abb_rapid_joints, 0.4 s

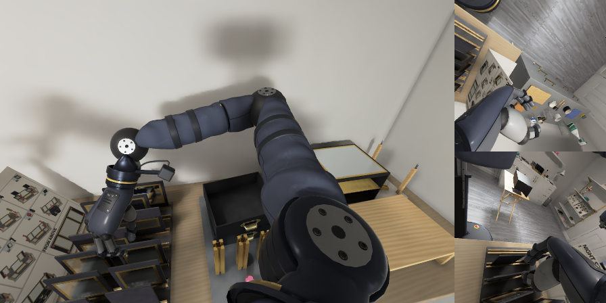R joints 100 62 -105 114 122 -59 -56, 419 -177 251, 0 -1 -100, -13 99 0, 18, tips 15 30 124, 24 63 125, 6 63 125, -10 40 66, -21 39 60. L joints 119 28 -114 96 69 -79 -84, 659 197 415, 89 44 -14, 12 6 99, 36, tips 15 -21 124, 24 -73 125, 7 -72 125, -10 -40 66, -21 -39 59. Torso joints 759. Base. Head -60 36. Camera 95 -76 687, 41 -70 -59, -86 -51 0
T_ROB_R: MoveAbsJ [100.3,61.7,-105.0,114.3,122.1,-59.0,-56.0], vmax, fine, tool0;
T_ROB_R: g_MoveTo 17.5;
T_ROB_R: Set_thumb [15.2,30.4,124.0];
T_ROB_R: Set_index [23.9,62.7,125.2];
T_ROB_R: Set_middle [6.2,63.1,125.5];
T_ROB_R: Set_ring [-9.8,40.1,66.0];
T_ROB_R: Set_little [-21.5,39.2,59.8];
T_ROB_L: MoveAbsJ [118.8,27.6,-114.0,95.6,68.7,-79.5,-84.5], vmax, fine, tool0;
T_ROB_L: g_MoveTo 36.4;
T_ROB_L: Set_thumb [14.9,-21.1,124.1];
T_ROB_L: Set_index [24.1,-72.8,125.5];
T_ROB_L: Set_middle [6.9,-72.2,124.7];
T_ROB_L: Set_ring [-10.3,-40.3,65.9];
T_ROB_L: Set_little [-21.4,-39.4,59.1];
Set_torso [759.5];
Set_base [0.0,0.0,0.0];
Set_head [-59.5,36.0];

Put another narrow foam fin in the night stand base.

T_ROB_R: MoveAbsJ [93.7,35.1,-100.5,91.4,128.8,-67.8,-74.4], vmax, fine, tool0;
T_ROB_R: g_MoveTo 17.4;
T_ROB_R: Set_middle [6.2,63.2,125.4];
T_ROB_R: Set_ring [-9.8,40.1,66.1];
T_ROB_R: Set_little [-21.6,39.4,59.2];
T_ROB_L: MoveAbsJ [118.8,27.7,-114.0,95.7,68.8,-79.5,-84.5], vmax, fine, tool0;
T_ROB_L: g_MoveTo 36.0;
T_ROB_L: Set_thumb [15.1,-21.5,123.9];
T_ROB_L: Set_ring [-10.3,-40.2,65.9];
T_ROB_L: Set_little [-21.7,-39.5,58.4];
